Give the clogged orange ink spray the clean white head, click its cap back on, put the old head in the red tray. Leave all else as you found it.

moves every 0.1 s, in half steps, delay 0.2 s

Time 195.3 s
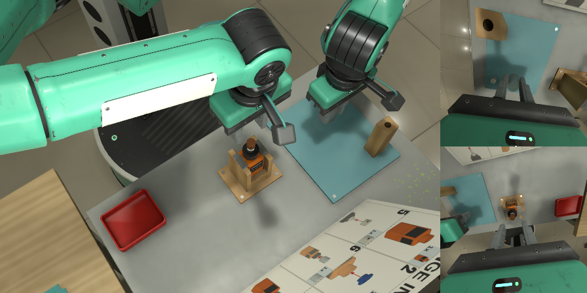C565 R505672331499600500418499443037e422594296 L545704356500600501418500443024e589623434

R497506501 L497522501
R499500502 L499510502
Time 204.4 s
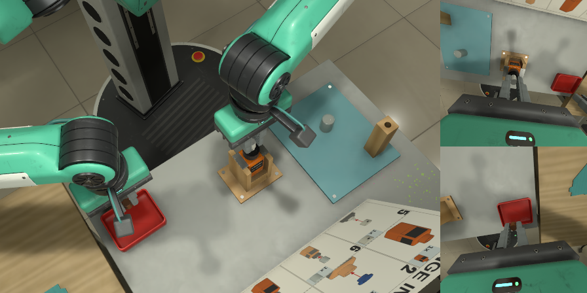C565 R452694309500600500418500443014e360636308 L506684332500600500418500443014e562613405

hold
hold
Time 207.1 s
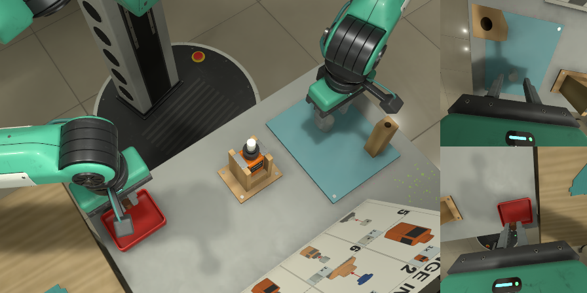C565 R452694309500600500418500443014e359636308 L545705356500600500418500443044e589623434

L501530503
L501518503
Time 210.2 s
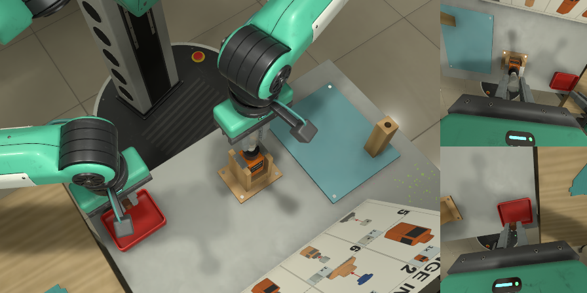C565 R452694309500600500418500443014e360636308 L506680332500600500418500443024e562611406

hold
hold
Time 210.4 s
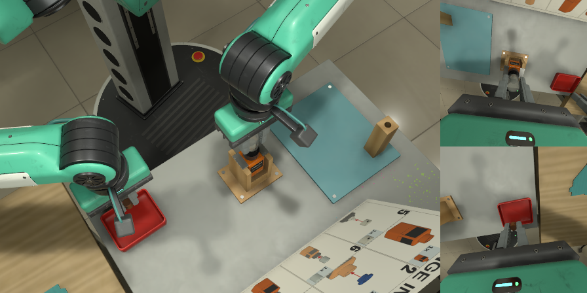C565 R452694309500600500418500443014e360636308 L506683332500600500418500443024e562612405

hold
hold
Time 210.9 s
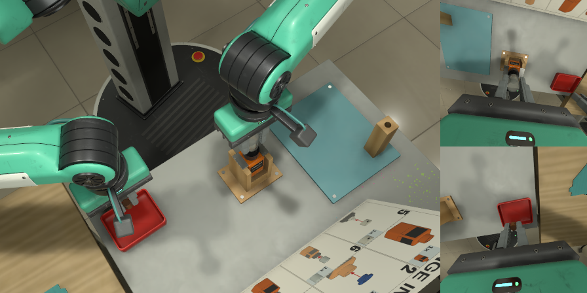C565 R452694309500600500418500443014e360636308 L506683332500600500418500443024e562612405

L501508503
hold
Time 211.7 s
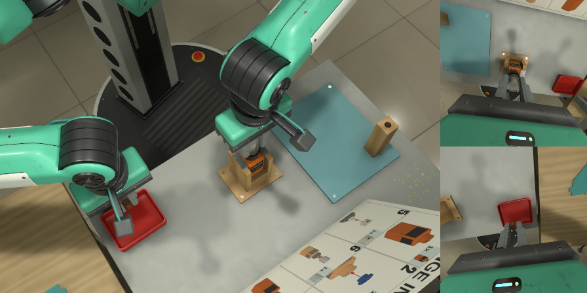C565 R452694309500600500418500443014e360636308 L506686331500600500418500443024e562614405

L500514504
hold
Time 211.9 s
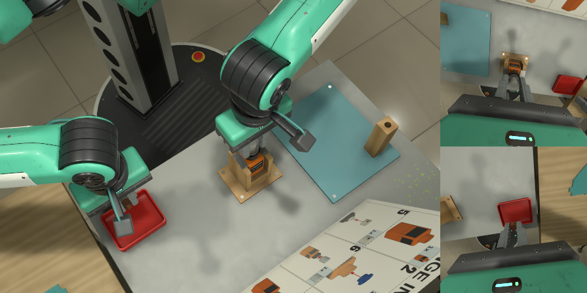C565 R452694309500600500418500443014e360636308 L506686332500600500418500443024e562614405

L501512503
hold
hold
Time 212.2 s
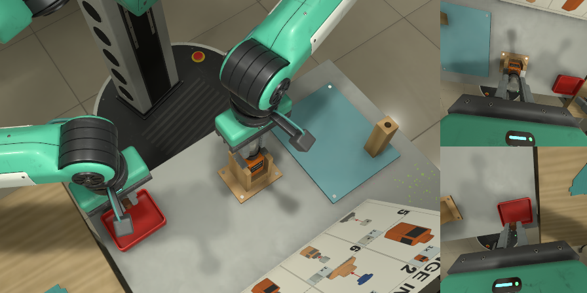C565 R452694309500600500418500443014e360636308 L506686332500600500418500443024e562614405

L501504503
L501496503
hold
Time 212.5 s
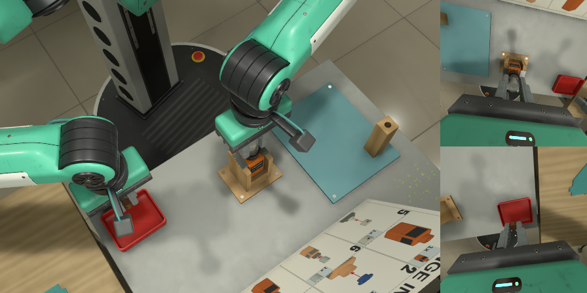C565 R452694309500600500418500443014e360636308 L506687332500600500418500443024e562614405

L500494504
hold
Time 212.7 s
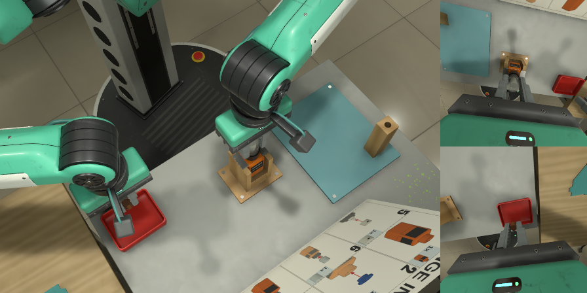C565 R452694309500600500418500443014e360636308 L506686331500600500418500443024e562614405

hold
R496514500 L500496504500500500516
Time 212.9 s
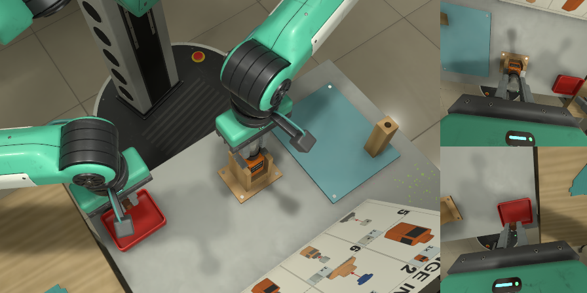C565 R452694309500600500418500443014e360636308 L506686331500600500418500443024e562614405

R490532498 L500492504500500500524
R490554498 L498476504
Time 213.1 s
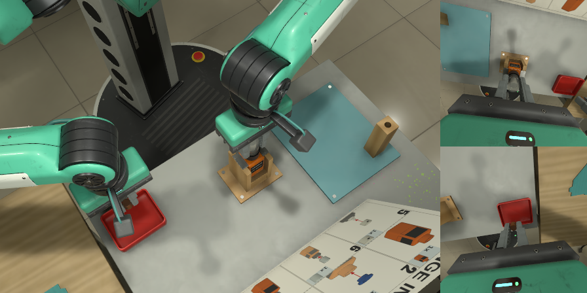C565 R452694309500600500418500443014e360636308 L506686331500600500418500443024e562614405

R496566500 L498456504500500500511
R499560502 L501430507
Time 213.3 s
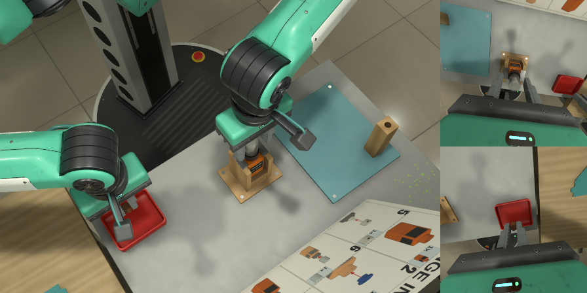C565 R451699309500600500418500443014e359637308 L506685332500600500418500443048e563614405

R499544502499500497500 L507412514500500500503
R499530502 L515414540e517452534
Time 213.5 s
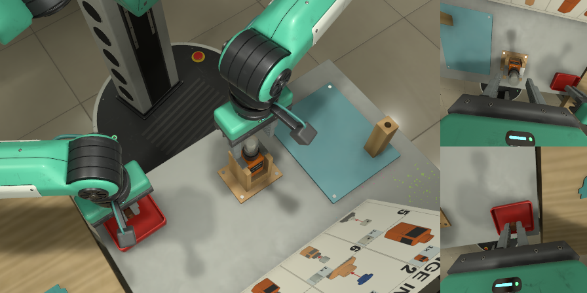C565 R450705308499600500418500443014e359637308 L506682332500600500418500443056e562612406

R499518502500500500514 L523432561e531456547
R501506503 L526456563
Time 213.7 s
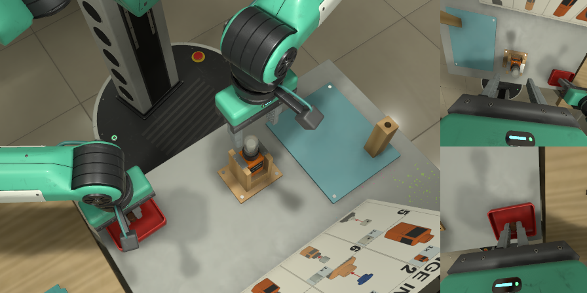C565 R450711308500600500418500443014e360637308 L507670333500600500418500443059e563607408

R503500503 L521474549
L509490528
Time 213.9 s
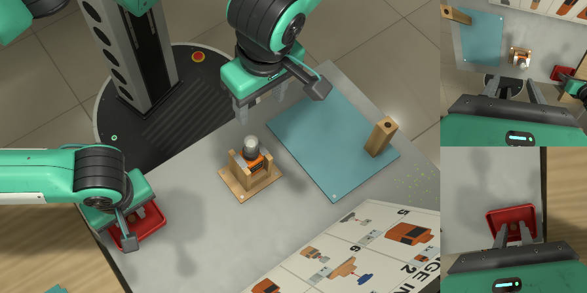C565 R450713308500600500418500443028e360637307 L510664340500600499418500443059e566602413

L501496512
hold
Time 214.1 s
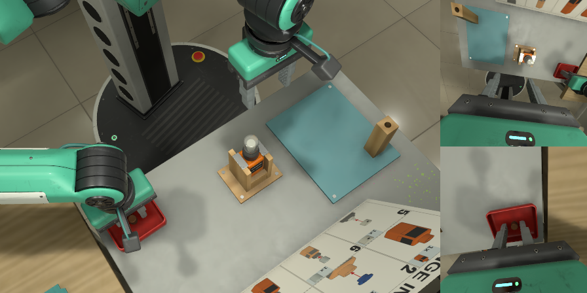C565 R450713308500600500418500443028e360637307 L512662345500600499418500443059e570600417

hold
R499476502
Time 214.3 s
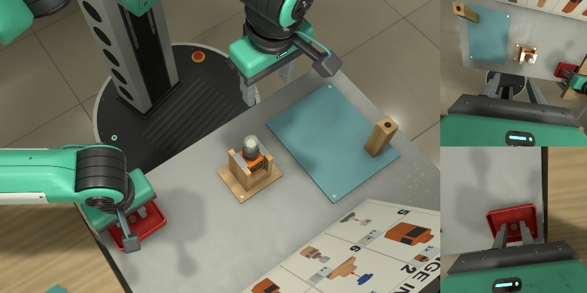C565 R450713308500600500418500443028e360637307 L512662345500600500418500443059e570600418

R499452502500500500507
R501426503
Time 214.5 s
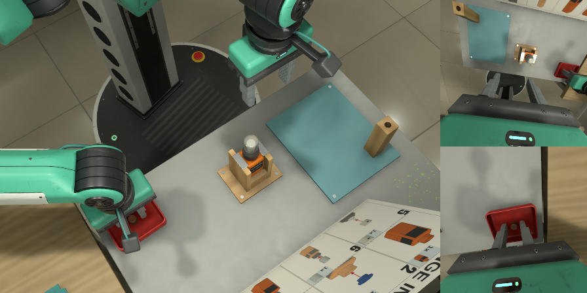C565 R450713308500600500418500443028e360637307 L512662345500600500418500443059e570600418

R501408503500500500516
R499398502
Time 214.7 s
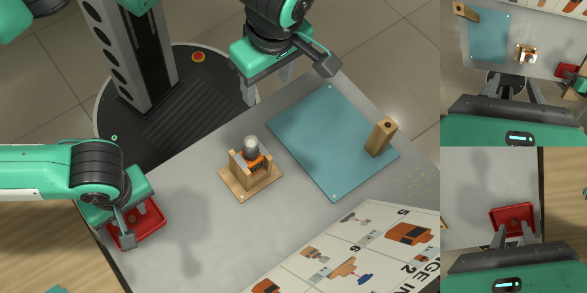C565 R450708308500600500418500443035e359637308 L512662345500600500418500443059e570600418

R498398504500498500509
R498418504
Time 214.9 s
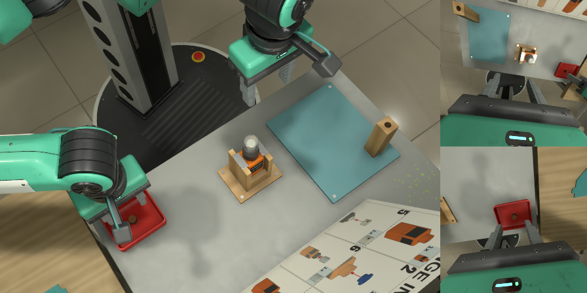C565 R450696308500600500418500443051e358637309 L512662345500600500418500443059e570600418

R499442502
R501468503
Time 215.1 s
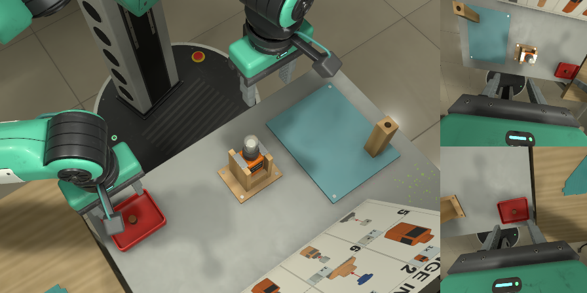C565 R450686308501600500418501443060e358637309 L512662345500600500418500443059e570600418

hold
hold
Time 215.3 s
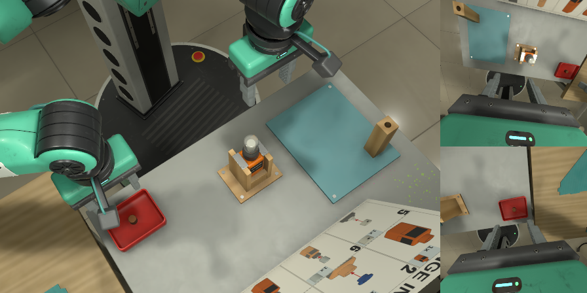C565 R450682308501600500418501443060e358636309 L512662345500600500418500443059e570600418

R499498502
hold
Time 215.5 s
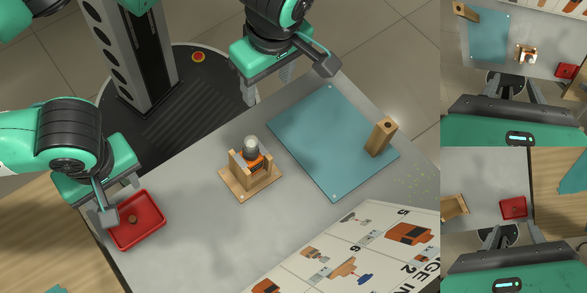C565 R450681308500600501418501443060e358636309 L512662345500600500418500443059e570600418

hold
hold
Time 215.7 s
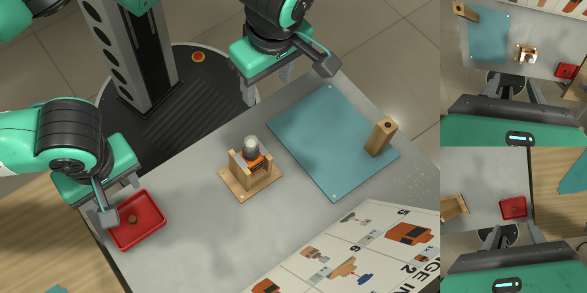C565 R450680308500600501418501443060e358636309 L512662345500600500418500443059e570600418

hold
hold
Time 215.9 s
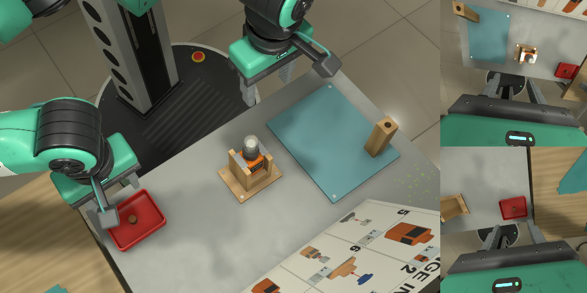C565 R450680308500600501418501443060e358636309 L512662345500600500418500443059e570600418

hold
hold
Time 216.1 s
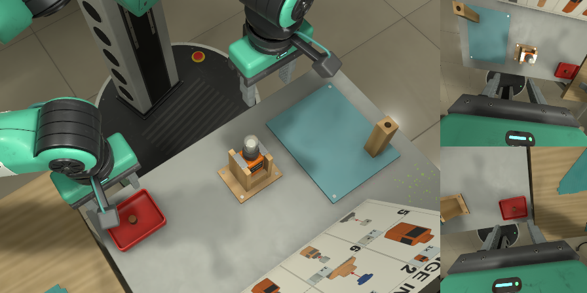C565 R450680308500600501418501443060e358636309 L512662345500600500418500443059e570600418

done
